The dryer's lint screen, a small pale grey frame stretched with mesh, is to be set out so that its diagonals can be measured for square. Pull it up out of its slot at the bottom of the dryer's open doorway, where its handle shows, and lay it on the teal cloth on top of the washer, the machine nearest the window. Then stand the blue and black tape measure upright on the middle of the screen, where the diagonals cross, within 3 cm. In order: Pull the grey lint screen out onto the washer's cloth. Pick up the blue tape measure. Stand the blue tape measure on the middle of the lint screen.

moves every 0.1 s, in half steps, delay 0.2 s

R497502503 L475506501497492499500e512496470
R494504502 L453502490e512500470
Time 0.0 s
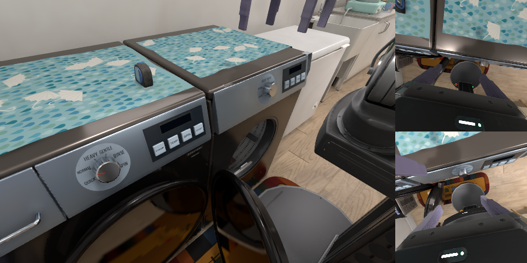C540 R586536415500600500577500564110e665464405 L547537417501600502583498556110e590464352

R494514502e533510509 L469514497e503508458
R494528502e536524510 L476530498498494501500e503522456
R497538503e536534510 L477542500e503532458
R496548501e535538508 L477552502e501536459
R496552501e533538507 L477554502e502536461
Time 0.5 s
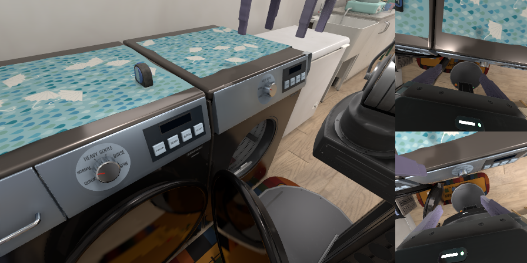C540 R587542415500600500577500564110e666469405 L545541416500600501581499559110e592470353

R496548501e533538509 L477552500497496499500e501536459
R496542501e533538509 L479546502e501536459
R494540502e533538509 L482544503e503536456
R496542501e533538509 L482542503500494500500e503536456
R497542503e533538509 L482542503e503536456
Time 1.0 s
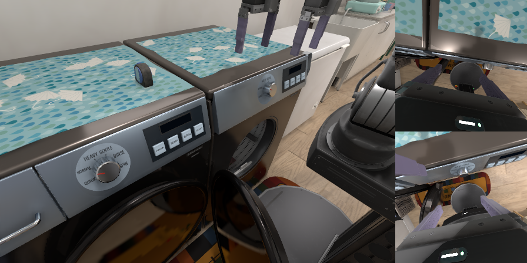C540 R586555415500600500577500564110e666481405 L545554416500600501581499559110e591481353

R497540503e533538507 L482542505e501536459
R496540501e533538507 L482544505498496501500e502536461
R496542501e531538508 L482542505e504536460
R496542501e531538509 L482542505e504536460
R494540502e531538509 L485542506e502536461
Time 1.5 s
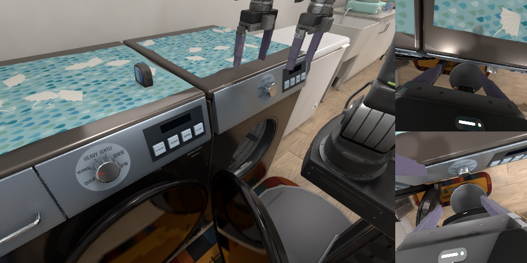C540 R587565415500600500577500564110e666490405 L545565416500600501581499559110e591490353

R495536504e531538508 L485538506500498500500e504536460
R497526503e533534507 L485526506e504532460
Re533518507 L488512507e502516461
R496504501
hold
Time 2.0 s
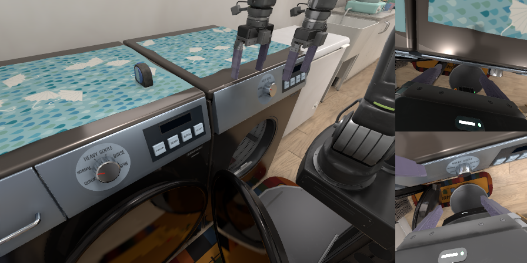C540 R587574415500600500577500564110e666501405 L544573415500600502581499559110e591501352

hold
hold
R498524505500500500472 L462498502501496502460
R500548506503500501500 L436494495504494505460
R503570507506500504500 L415490490509494507460e488498453
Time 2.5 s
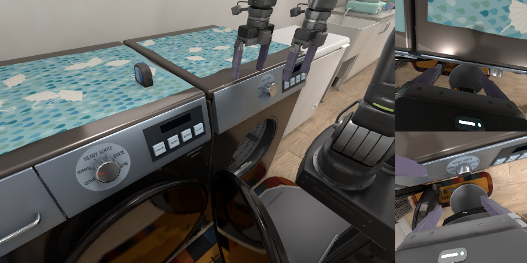C540 R587574415499600500577500564110e666501405 L544573416500600502581499558110e591502352

R505586509507500506500 L403488486510494509500e489498455
R507598512507500506500 L400488489511496511500e491498459
R505602513507500506500 L402490495513498512460e496498461
R507604512507500506500 L405492502516498513468e501498463
R507604512507500506500 L413492512516502515500e505498468
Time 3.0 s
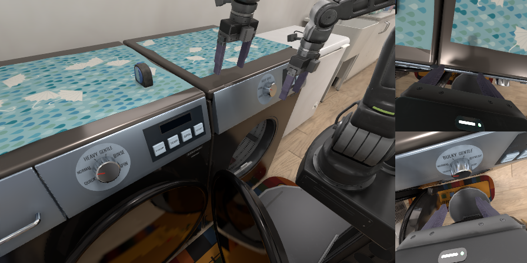C540 R589599418495600506577500564082e666501405 L523568411490598514581499559085e585502346

R505604513507500506500 L391508467514486508500e480506441
R505602513507500506500 L371522442510482509500e466512434
R502604512507500506500 L427492539518514519500e509500477
R503604518507500508500 L440476551521516522500
R504604522507500508500 L425482516520504520500
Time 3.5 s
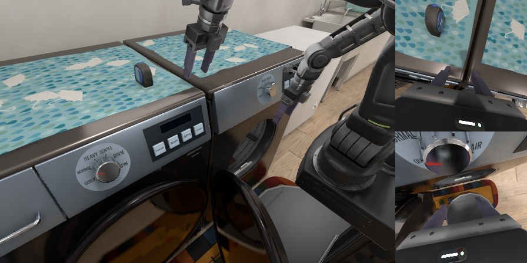C540 R591625420491599512577499564082e657503401 L497568401478594527576499565062e572506332

R499602520507500508500 L407496493520498518500
R495602521507500508500 L406500495522498519500
R494602524510500509500 L409500496524498519500
R494604524510500509500 L415500496522498519500
R492602524510500509500 L421502496520498518500
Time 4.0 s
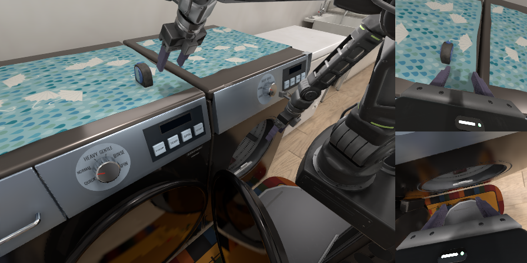C540 R592657425484596521577499564082e630516397 L474563402461578550578499562062e570507330

R489602528510500509500 L439504498515498516500
R487602528510500509500 L457504499509500512500
R485600529511500511500 L474504504504500505500
R484600530511500511500
R484602530511500511500
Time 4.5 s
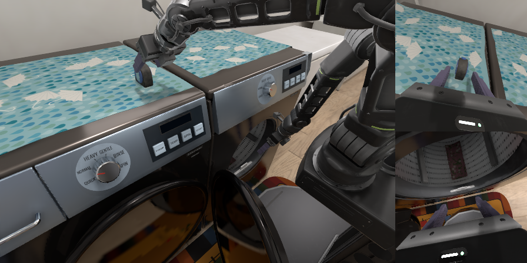C540 R590682431477593529577499564082e611536395 L461563400451565559578501563062e567509328

R484600530511500511500
R484600530511500511500e486616452
R483600528510500509500
R485592527510500509500
R486582525509500507500
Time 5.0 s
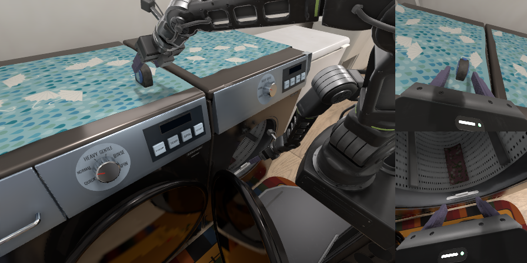C540 R586709439469587538577500563082e599569390 L461563400451564559577501563062e566509328

R487564518507498506500
R492544512504498505500e507536491
R494522507e503512497
R497508503e502494489
R501504502500500500500e503488480
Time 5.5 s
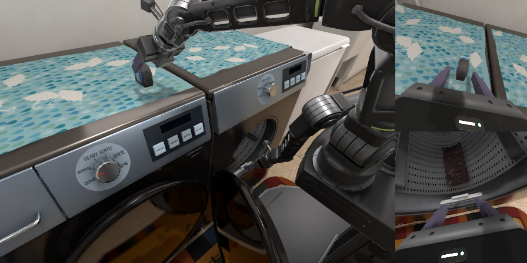C540 R583726444463582544577500564082e600593389 L461563400451565559577501563062e566509328

Re503490480
R498504501
hold
hold
R499506503 L495504510
R497508503 L494504513
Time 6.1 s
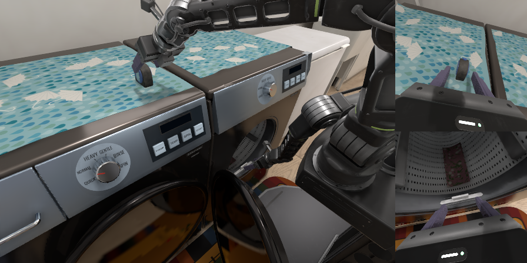C540 R583726444463582544577500564082e600593388 L461563400451564559577501563062e566509328

L494504513
hold
hold
R499506503 L491506510
R491520510 L485514516
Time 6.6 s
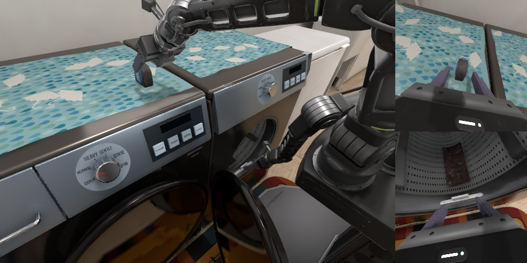C540 R583727444463582544577500564082e601593389 L461563401451564559578501563062e566509328

R482536520e502518510 L477522528
R480544525e500522523 L471532541501498497500
R480544525e502522527 L468540546502496499500e484510491
R484538519e501516525 L470534544e487510488
R488530513e500508522 L473528536500498500500e492508490
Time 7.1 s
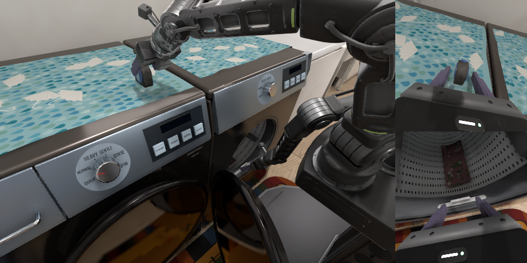C540 R579734448464582544577500564082e601599394 L457569406452565559577499564062e560513326

R495518508e498498507 L477522530500498500500e499504492
Re497490493 L481516524e508498488
hold
L493502509
hold
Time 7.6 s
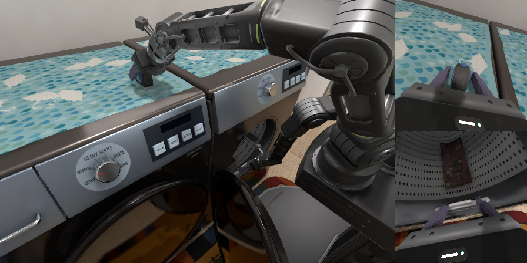C540 R577738451463582544577500564082e601603401 L453575413451565558576500565062e550520326

R498504501500502500468 L494500507500500500462
hold
hold
R499506503
hold
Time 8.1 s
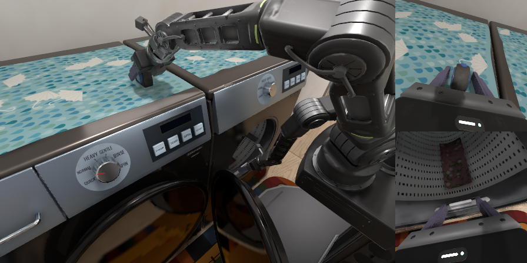C540 R577738450464582544577500563081e601603401 L453575413450565558576500565062e549520326

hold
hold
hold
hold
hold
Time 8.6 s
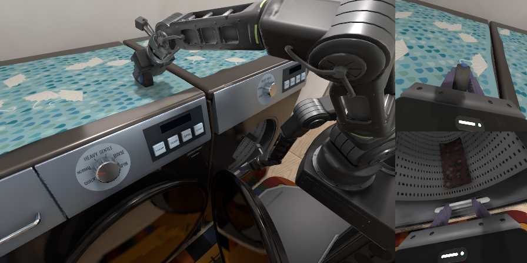C540 R577739451464582544577500563059e601603401 L453575412450565558576500565032e549520326

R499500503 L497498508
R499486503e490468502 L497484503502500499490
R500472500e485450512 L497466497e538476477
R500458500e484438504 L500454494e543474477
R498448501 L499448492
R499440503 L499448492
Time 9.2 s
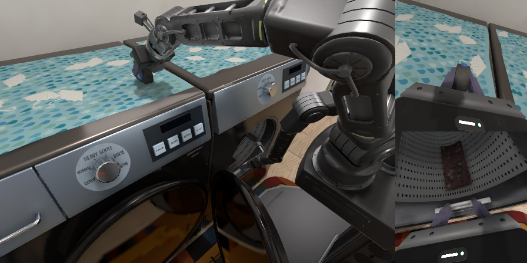C540 R577732450464582544577500563060e599596404 L453569411450564558576499565032e551519325

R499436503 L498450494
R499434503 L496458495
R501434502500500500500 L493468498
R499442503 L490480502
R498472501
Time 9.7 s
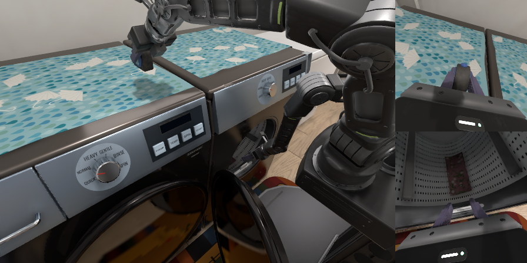C540 R577713451463582544577500564050e597576405 L455558407451564558576499565032e555516324

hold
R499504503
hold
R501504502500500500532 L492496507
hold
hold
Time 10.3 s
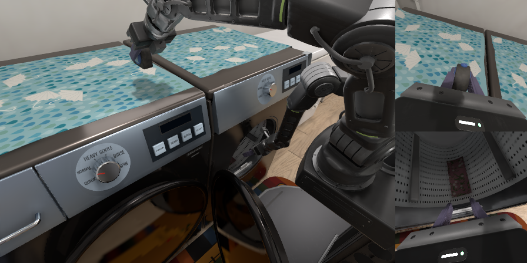C540 R577708451464582544577500564050e597572405 L455557407451564559576499565032e555516324

hold
hold
hold
hold
hold
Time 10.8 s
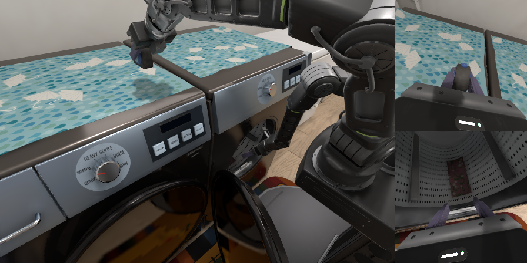C540 R577708451464582544577500564074e597572405 L455557407451564559576499565032e555516324

R499506503
R500524500
R500548500
R502570499
R502584499
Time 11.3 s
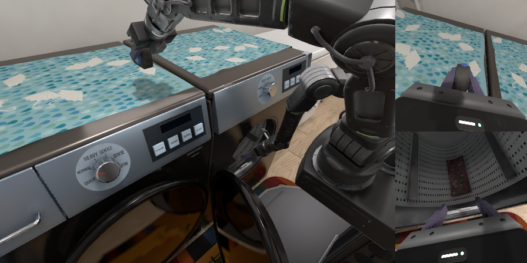C540 R577713450464582544577500564082e597577405 L455557407451564559576499565032e555516324

R502580499
R500564500
R498552501
R499546503
R498540505
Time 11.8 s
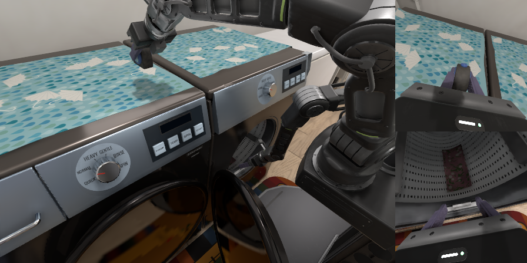C540 R578732450464582545577500564082e599595405 L455557407451564559576499565032e555516324

R496534506e504514511
R497524503
hold
hold
R501502502500500500468
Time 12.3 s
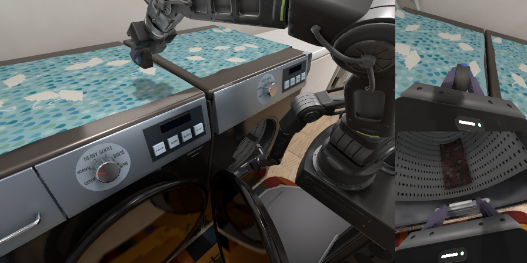C540 R577739451464582544577500564082e601602408 L455557407451564559576499565032e555516324

hold
hold
hold
hold
hold
hold
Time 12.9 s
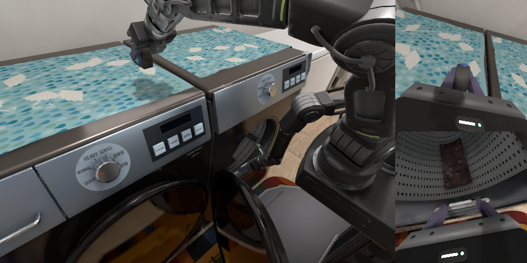C540 R577738451464582545577500564076e601602408 L455557407451564559576499565032e555516324

hold
hold
R498490501
R498472501
R498458501
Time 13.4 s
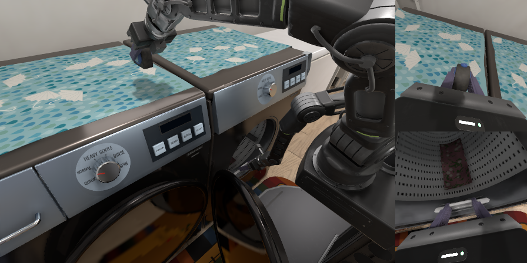C540 R577738451464582545577500564059e600600408 L455557407451564559576499565032e555516324

R499448503
R499440503
R499436503
R499434503
R498434501
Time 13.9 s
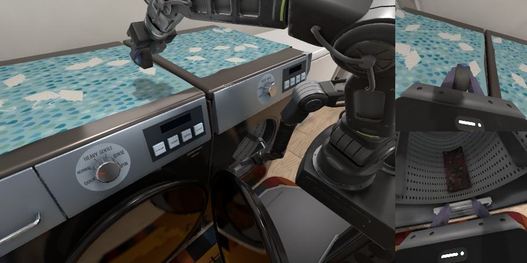C540 R577725451464582544577500564059e598588409 L455557407451564559576499565032e555516324

R498436501
R499440503
R499454503e507440480
R499468503e507454480
R501486502e505470479
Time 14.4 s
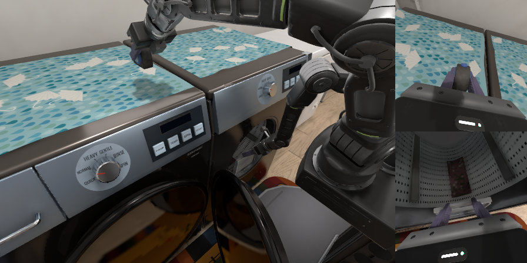C540 R577706451464582544577500564059e598569409 L455557407451564559576499565032e555516324

R499498503e503484480
Re502488482
hold
R500502500498500501500 L489496504
R505492485494502500500 L474496495500496500500
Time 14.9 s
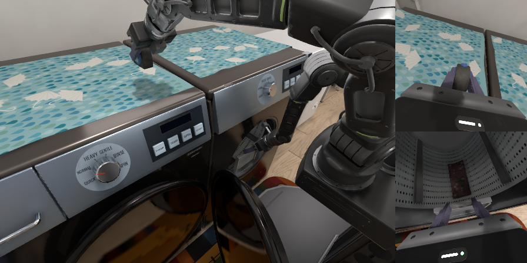C540 R577701451464582545577500564059e598564408 L455557407451564559576499565032e555516324

R511478466489504498500 L459496483500492500500
R518464446481508494500 L444494470500486500500
R523450431474512493500 L430492458500482500500
R525440424472514494500 L427490455500482500500
R522434423472516494500 L426492453500482500500
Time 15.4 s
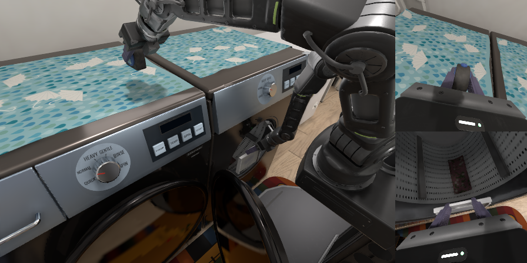C540 R581694441468587537580505560059e603550410 L447557401446565554571499571032e551520324

R519426426473516495500 L426492453501482502500
R515420432473518497500 L426492453501482502500e491516486
R509416441476520498500 L429492454499482503500e486520486
R506412448478520498500 L434494457498484501500e487518488
R501406457480522499500 L447492467501486502500e492510486
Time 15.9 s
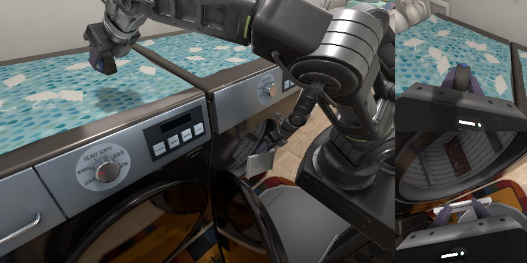C540 R586673421475595518589515544059e619525408 L428555387438565544558500581032e541529326

R495404464484524502500 L459494477501490502500
R490402468486524503500e616448394 L477496490
R488400475486524503500e617462404
R488400479488526502500e616474417
R483400479488526502500e614482433 L494498502
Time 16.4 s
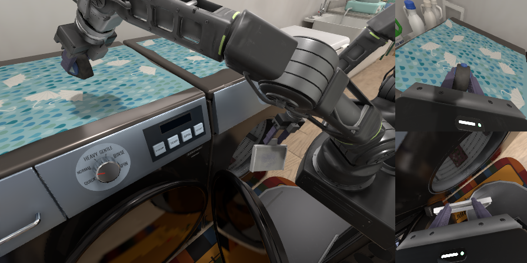C540 R585645410476597507595522522059e644509389 L418555379434565538551500586032e536534329

R482400481488524502500e606490447
R482398481488524502500e599494458
R484398480489526504500
R484398480491526504500
R483400483490524502500
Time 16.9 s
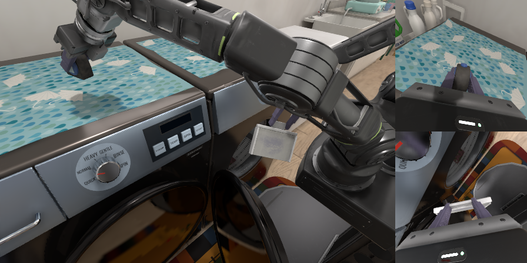C540 R582619404475597502597525499059e661506381 L418555380434565538551501586032e536535329

R482402481488524502500e569494506
R480400480489524504500e569478564
R478398483489524504500e561478586
R471398485487526505500e543488567
R463400486485528506500e525494544
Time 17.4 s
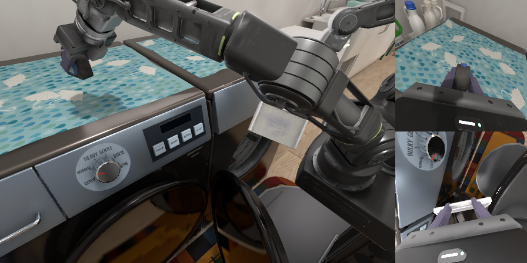C540 R578587397471596498592527471059e676502391 L418555379434565538551501586032e536534329

R452408486484530508500e509496529
R441418491483532511500e498498518
R428434497481530512500e487500499
R417448502482530513500e476504481
R409464507482528515500e471506475
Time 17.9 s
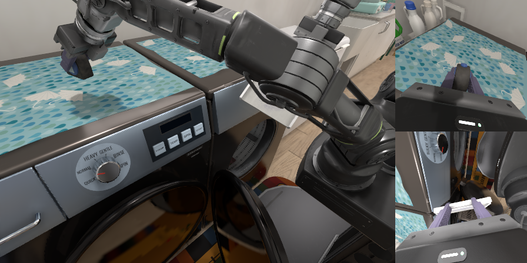C540 R569563393465593494580526446059e673501397 L418555379434565538551501586032e536534329

R402476512481528518500
R395490517481528518500
R390502521483526517500
R388508521484526519500
R389512523484526519500
